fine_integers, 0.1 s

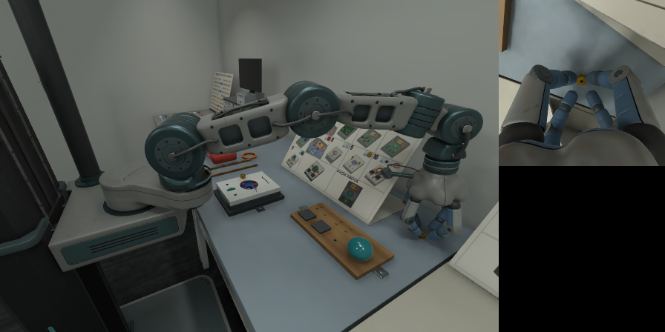R 687 -369 833, 7 -9 -99, 97 -24 9, 28, tips 0 -24 157, 23 0 158, 0 24 157, -23 0 157. Base. Camera 122 -572 1224, 37 81 -45, 90 -43 -2
68715,-36939,83304,23893,18621,26,2846,0,-2383,15715,2330,0,15754,0,2363,15731,-2323,0,15699,0,0,0

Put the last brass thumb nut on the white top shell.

68732,-36949,83792,23890,18616,29,2853,0,-2390,15714,2313,0,15720,0,2383,15727,-2299,0,15665,11,0,4
